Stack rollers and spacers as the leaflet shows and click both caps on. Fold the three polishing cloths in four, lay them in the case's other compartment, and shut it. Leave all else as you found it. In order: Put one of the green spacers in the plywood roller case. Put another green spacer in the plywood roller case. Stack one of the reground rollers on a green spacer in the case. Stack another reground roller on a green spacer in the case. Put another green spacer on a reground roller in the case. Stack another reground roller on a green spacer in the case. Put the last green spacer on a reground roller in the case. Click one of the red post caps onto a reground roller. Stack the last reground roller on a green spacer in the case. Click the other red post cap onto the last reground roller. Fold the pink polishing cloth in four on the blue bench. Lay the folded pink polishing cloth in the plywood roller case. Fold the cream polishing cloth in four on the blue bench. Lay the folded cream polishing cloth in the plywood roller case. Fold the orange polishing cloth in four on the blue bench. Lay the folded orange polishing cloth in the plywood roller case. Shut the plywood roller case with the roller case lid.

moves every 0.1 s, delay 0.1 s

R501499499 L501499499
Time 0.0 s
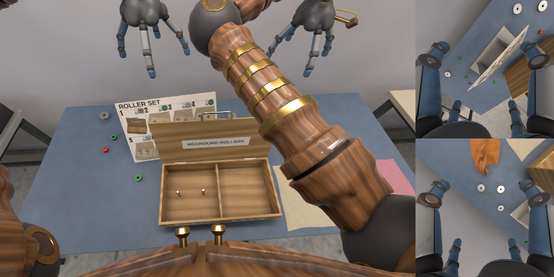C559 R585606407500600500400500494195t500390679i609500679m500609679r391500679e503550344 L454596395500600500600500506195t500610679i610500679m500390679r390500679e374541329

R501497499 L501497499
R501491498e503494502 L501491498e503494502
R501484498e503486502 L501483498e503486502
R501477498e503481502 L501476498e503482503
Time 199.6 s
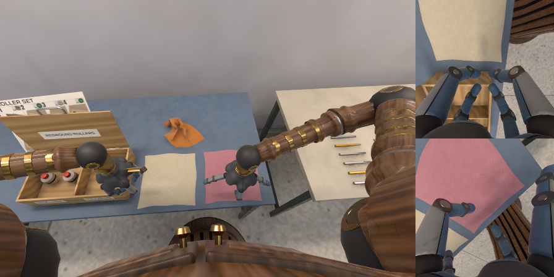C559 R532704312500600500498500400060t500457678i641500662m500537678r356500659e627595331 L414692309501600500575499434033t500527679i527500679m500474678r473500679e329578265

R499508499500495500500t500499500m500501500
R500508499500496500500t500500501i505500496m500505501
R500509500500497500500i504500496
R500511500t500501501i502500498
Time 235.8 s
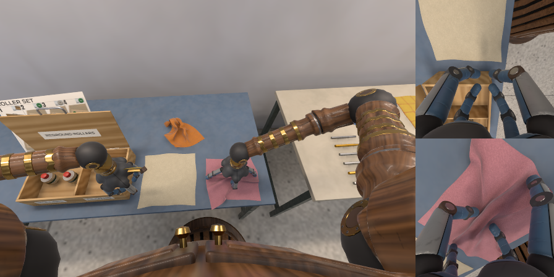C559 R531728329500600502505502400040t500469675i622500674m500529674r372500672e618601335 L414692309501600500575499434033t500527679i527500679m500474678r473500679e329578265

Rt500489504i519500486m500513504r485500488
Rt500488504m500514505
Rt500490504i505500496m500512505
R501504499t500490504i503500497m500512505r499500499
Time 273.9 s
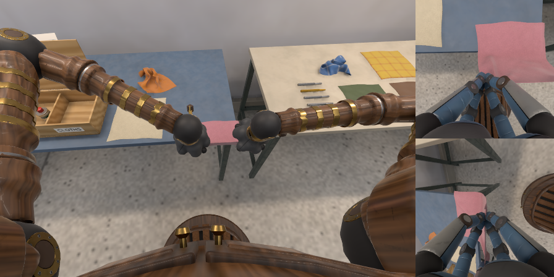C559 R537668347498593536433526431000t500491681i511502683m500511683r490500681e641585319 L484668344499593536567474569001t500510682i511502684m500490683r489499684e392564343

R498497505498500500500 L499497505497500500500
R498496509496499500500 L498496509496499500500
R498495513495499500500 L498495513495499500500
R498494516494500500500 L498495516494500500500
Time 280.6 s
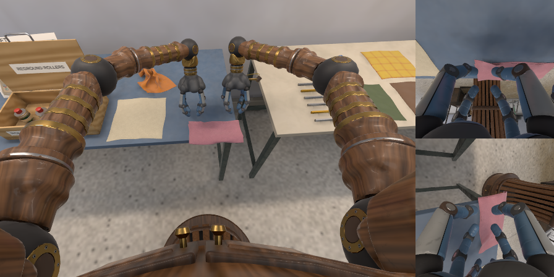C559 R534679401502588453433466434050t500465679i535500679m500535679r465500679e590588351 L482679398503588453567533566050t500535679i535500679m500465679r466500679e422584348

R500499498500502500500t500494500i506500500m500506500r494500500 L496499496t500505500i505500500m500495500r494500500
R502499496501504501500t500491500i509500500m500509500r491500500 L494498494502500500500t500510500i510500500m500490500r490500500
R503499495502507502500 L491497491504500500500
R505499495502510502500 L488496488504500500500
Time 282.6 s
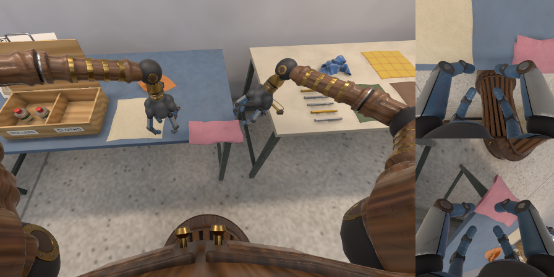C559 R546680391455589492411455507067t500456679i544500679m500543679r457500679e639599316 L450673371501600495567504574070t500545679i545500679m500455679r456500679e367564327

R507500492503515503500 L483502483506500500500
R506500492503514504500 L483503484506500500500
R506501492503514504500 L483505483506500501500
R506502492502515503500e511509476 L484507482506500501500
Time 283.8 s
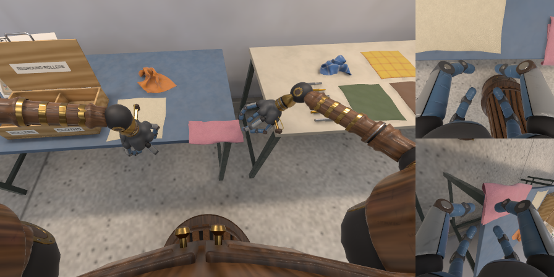C559 R550689384438578501437449558068t500456679i544500679m500544679r457500679e647614294 L429680351499597525567483572070t500545679i545500679m500455679r456500679e344565302

R495514495491505505500 L487506485505500500500
R489514496495503502500e491508506 L489505488505500500500
R487512498e492504508 L492504490504500500500
R489509499500500500500e493505507 L494503493502500500500
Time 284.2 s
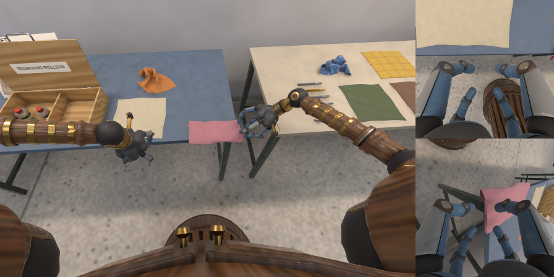C559 R547696382433574497444453568068t500456679i544500679m500544679r457500679e643619294 L423683346498595532567477571070t500545679i545500679m500455679r456500679e338569292

R493504499 L497501496501500500500
hold
hold
L501500499
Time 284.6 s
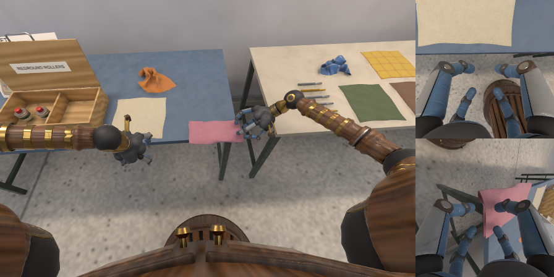C559 R545697382433574497444453568068t500456679i544500679m500544679r457500679e642620296 L422684345498594534567476570070t500545679i545500679m500455679r456500679e336570288

hold
R500500499
hold
hold
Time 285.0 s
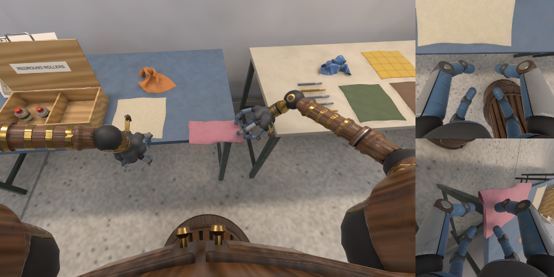C559 R545697382433574497444453568068t500456679i544500679m500544679r457500679e642620296 L423684345498594534567476570070t500545679i545500679m500455679r456500679e337570289

hold
hold
hold
L500500500
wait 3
R494499499
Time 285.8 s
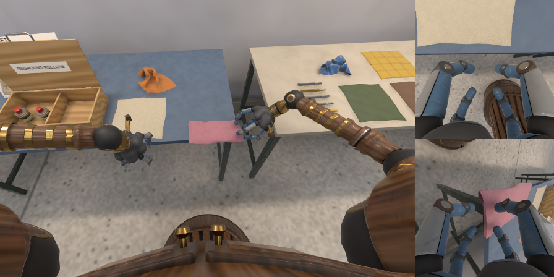C559 R545697382433574497444453568068t500456679i544500679m500544679r457500679e642620296 L423684345498594534567476570070t500545679i545500679m500455679r456500679e337570289

R488498498
R486498498
R489499499
R492499499
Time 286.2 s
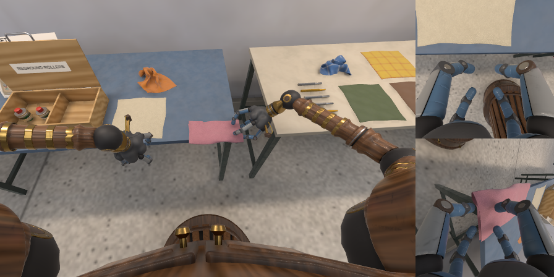C559 R540697382433574497444453568068t500456679i544500679m500544679r457500679e641621297 L423684345498594534567476570070t500545679i545500679m500455679r456500679e337570289

R496499499t500502500i497500500m500497500r502500500
R499498499i495500499m500496499r505500499
R500497499t500508497i488500496m500488496r513500495
R501497499t500504500i497500500m500497500r504500500
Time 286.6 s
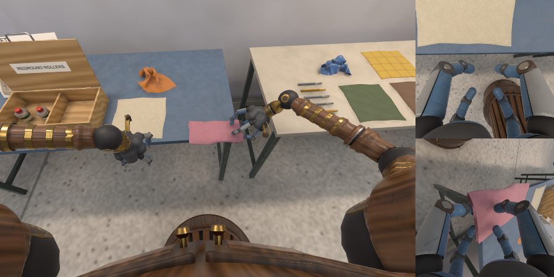C559 R538697382433574497444453568063t500458679i540500679m500541678r459500679e640621298 L423684345498594534567476570070t500545679i545500679m500455679r456500679e337570289

R502497499t500503499i496500499m500496499r504500499
R502497499t500509497i487500495m500487495r513500495
R502497499t500518492i473500487m500474488r527500487
R502497499t500518492i474500487m500474487r526500487
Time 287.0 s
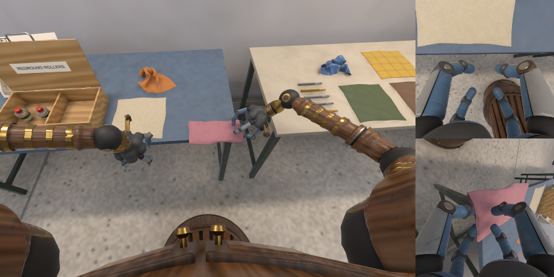C559 R539696382433574497444453568043t500467676i529500675m500529675r471500675e640621297 L423684345498594534567476570070t500545679i545500679m500455679r456500679e337570289

R502497500t500512495i483500492m500483492r517500492
R501497500t500507499i492500498m500492498r508500498
R501497499t500505499i494500499m498493498r507501498
R501497499t500506499i493500498m498491497r509501497
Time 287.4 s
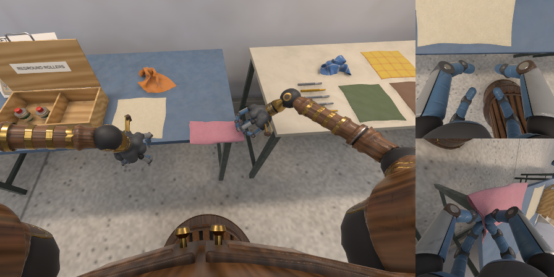C559 R540695382433574497444453568012t500482671i511500667m502513668r488499668e641620297 L423684345498594534567476570070t500545679i545500679m500455679r456500679e337570289

R502497499t500507497i491500496m498490495r511501495
R502497499t500507497m498489494
R501497499t500508497i490500495m498488494r513502494e500496504
R500497499i489500494r513502492
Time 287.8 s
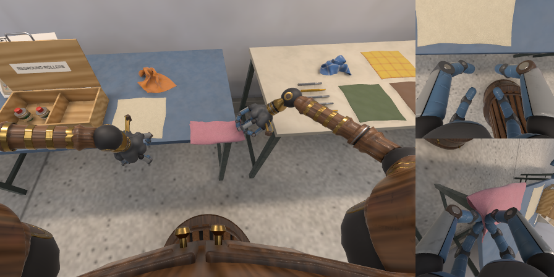C559 R541694382433574497444453568010t500483672i511500669m502512670r488498670e641620297 L423684345498594534567476570070t500545679i545500679m500455679r456500679e337570289

R499497499t500509496m498487493r514502492
R499497499t500509495i487500493m498486492r515502491
R499497499t500510495
R498497499m498485491r516502491
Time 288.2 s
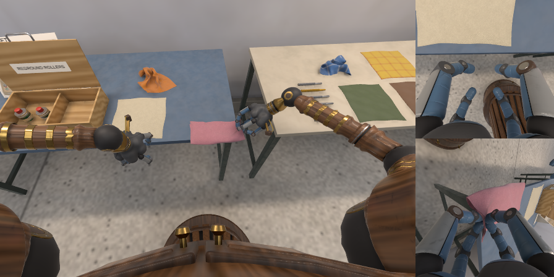C559 R540693382433574497444453568008t500484673i511501670m502512671r488498671e642619297 L423684345498594534567476570070t500545679i545500679m500455679r456500679e337571289

R498497499i486499492
Rt500511494i485499491m498484490r517502490
R499499499r517502489
Rm498483490r518502489
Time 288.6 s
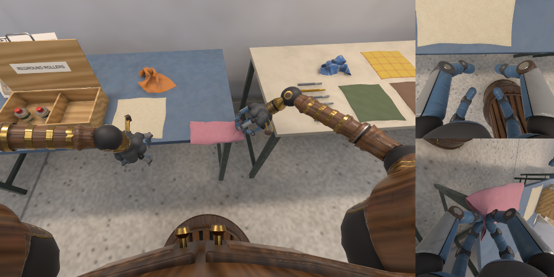C559 R540692382433574497444453568008t500484674i510501671m502512672r488498672e642619298 L423684345498594534567476570070t500545679i545500679m500455679r456500679e337571289

Ri484499490
Rt500511493m498483489
hold
Rr519502488
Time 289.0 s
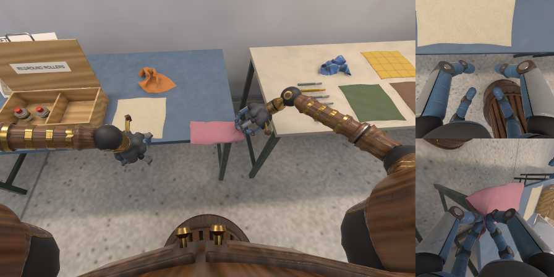C559 R540692382433574497444453568007t500485674i510501671m501512672r488498673e642619298 L423684345498594534567476570070t500545679i545500679m500455679r456500679e337571289

hold
Rt500512493
hold
Rm499483488
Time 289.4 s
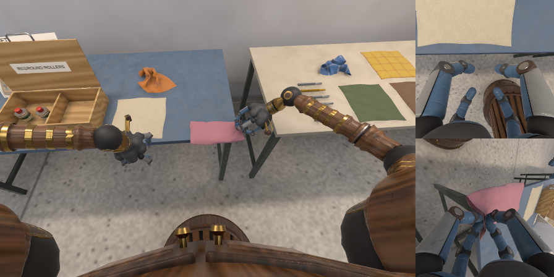C559 R540692382433574497444453568007t500485674i510501672m501512672r489497673e642619298 L423684345498594534567476570070t500545679i545500679m500455679r456500679e337571289

Rm499482489r519503487
Ri483499490
hold
Ri483499489
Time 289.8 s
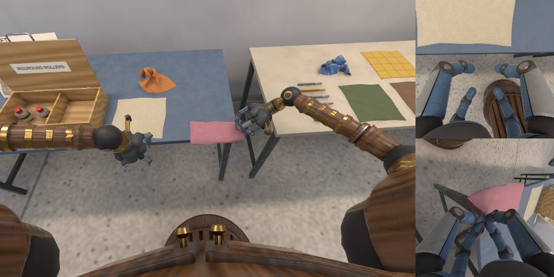C559 R540692382433574497444453568006t500485674i510501672m500511672r489495673e642619298 L423684345498594534567476570070t500545679i545500679m500455679r456500679e337571289

Rt500512493m500482488r519505487
hold
R499498499
R498496499500500498500i483498489
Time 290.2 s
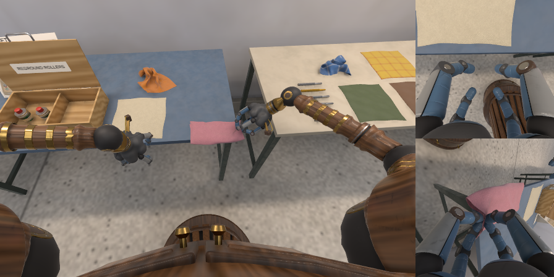C559 R540692382433574497444453568005t500486674i510502672m499511673r489495673e642619298 L423684345498594534567476570070t500545679i545500679m500455679r456500679e337571289

R496493499500500497500
R493491499500500496500t500512493
R491488499501500495500r520505487
R489485498501500493500
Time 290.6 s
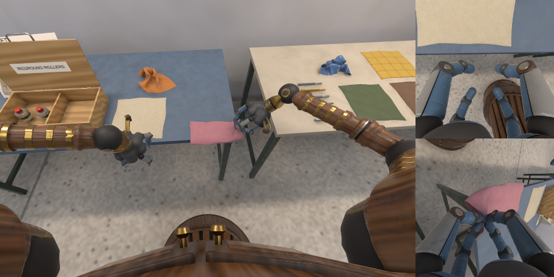C559 R537689382437578497442456568005t500486674i510502672m499511673r489495673e642616300 L423684345498594534567476570070t500545679i545500679m500455679r456500679e337571289

R488484498500500492500i482498488
R488484498500500492500t500513492r520505486e496477523
R488485498501499493500m501481487e495478522
R488485499501499493500
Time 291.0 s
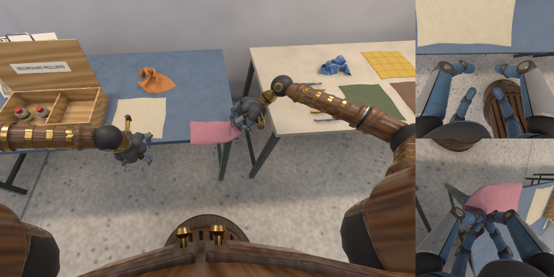C559 R533683381447585497437462568005t500486674i510502672m499511673r489495674e642607308 L423684345498594534567476570070t500545679i545500679m500455679r456500679e337571289

R488486499500500493500
R487487498500500493500
R487488498501500493500
R487488498501500492500
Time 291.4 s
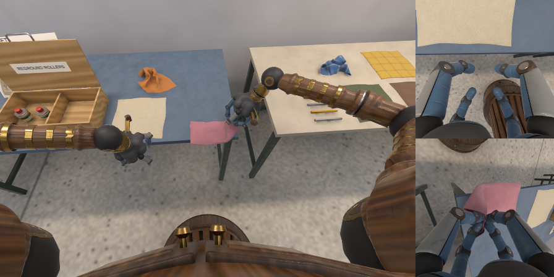C559 R527678381456590497433469567005t500486674i510502673m499511673r489495674e639599317 L423684345498594534567476570070t500545679i545500679m500455679r456500679e337571289

R487488498500500492500
R487488498500500492500
R487489498501500493500e482480523
R487490498501500493500e481482522
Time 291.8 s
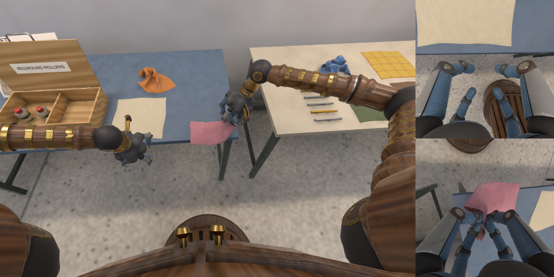C559 R522673381467595498430477567005t500486674i510502673m499511673r489495674e633591326 L423684345498594534567476570070t500545679i545500679m500455679r456500679e337571289

R487491498501500492500
R486492498500500492500r521505486
R487493498500500493500
R487496498500500493500
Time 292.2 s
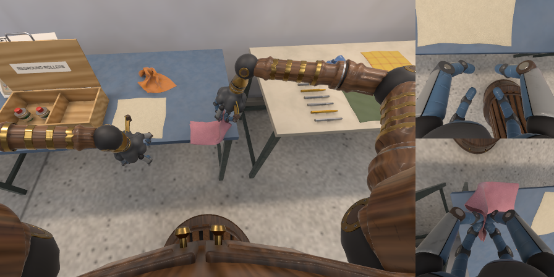C559 R516669380479598499427485567005t500486674i510502673m499511673r489495674e625583335 L423684345498594534567476570070t500545679i545500679m500455679r456500679e337571289

R486497498501499492500
R486498499501499492500
R487499499501500492500
R487501498501500493500e472491516
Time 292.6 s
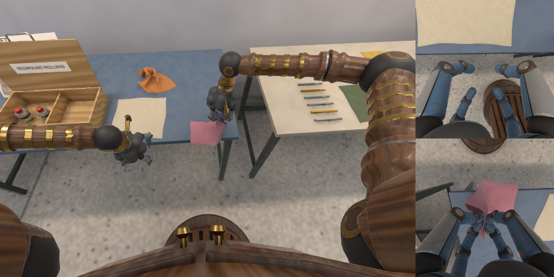C559 R511669380490600499426493567005t500486674i510502673m499511673r489495674e615579343 L423684345498594534567476570070t500545679i545500679m500455679r456500679e337571289

R487503497501500493500
R488504498500500492500
R488506498500500492500
R487507498501500493500
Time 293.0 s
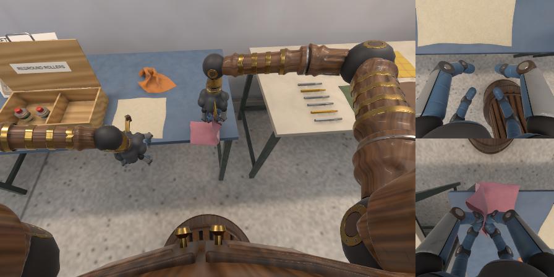C559 R505671380502600500425502567005t500486674i510503673m499511673r489495674e602576350 L423684345498594534567476570070t500545679i545500679m500455679r456500679e337571289

R487508498501500493500
R488508498501500492500
R488508498501500492500
R488508498501500493500
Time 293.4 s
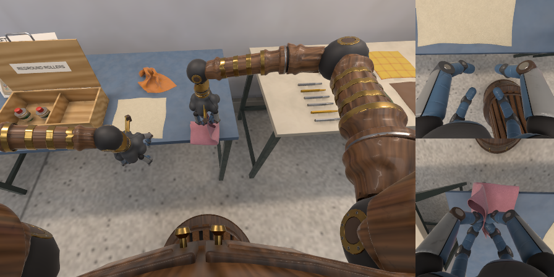C559 R500674379514599500426510567005t500486674i510503673m499511673r489495674e589576354 L423684345498594534567476570070t500545679i545500679m500455679r456500679e337571289

R488509498501500493500e466500507
R488509498501500492500
R487509498501500493500
R488510498501500493500
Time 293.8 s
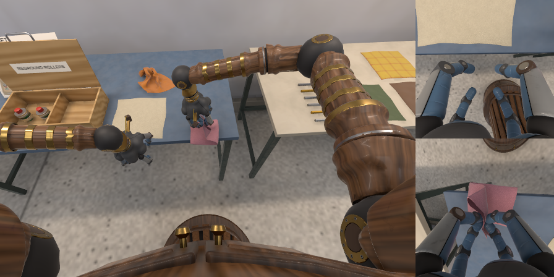C559 R494679379525597501428518567005t500486674i510503673m499511673r489495674e575576357 L423684345498594534567476570070t500545679i545500679m500455679r456500679e337571289

R488511498501500493500
R487511498500500492500
R487512498501500492500
R488512498501500493500
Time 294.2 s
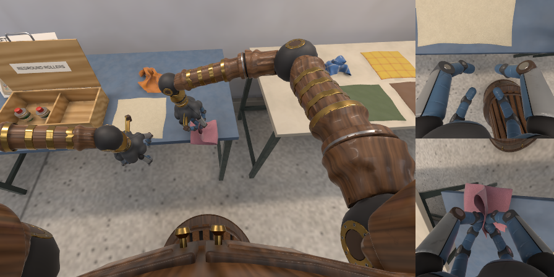C559 R489684379537593501431527567005t500486674i510503673m499511673r489495674e560580358 L423684345498594534567476570070t500545679i545500679m500455679r456500679e337571289

R489512498501500494500
R490511498501499495500
R492509498501499496500
R495506499501500497500
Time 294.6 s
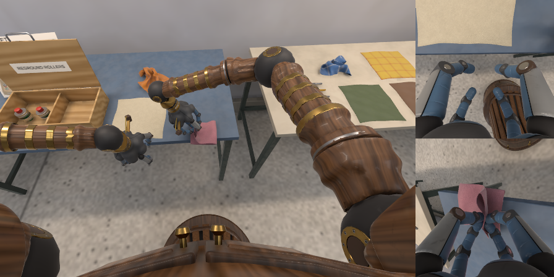C559 R484689378545589502433532567005t500486674i510503673m499511673r489495674e547584357 L423684345498594534567476570070t500545679i545500679m500455679r456500679e338571289

R497504499
hold
hold
hold
